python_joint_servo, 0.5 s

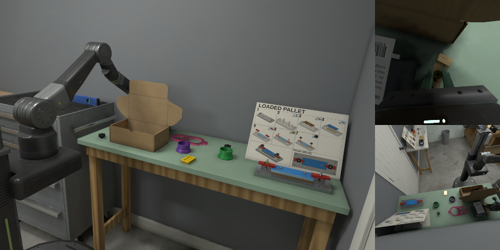R joints 2 63 58 -8 78 -19, 635 -114 887, -33 -12 -94, -34 94 0, 22. Torso joints 499. Base. Camera -607 -938 1382, 88 35 -30, 39 -92 7
arm.servo_j([0.036, 1.101, 1.010, -0.132, 1.362, -0.336])
arm.gripper.move(0.022)
torso.move(0.499)
base.move(0.000, 0.000, 0.000)

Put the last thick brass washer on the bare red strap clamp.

arm.servo_j([0.004, 0.948, 1.036, -0.224, 1.404, -0.715])
arm.gripper.move(0.020)
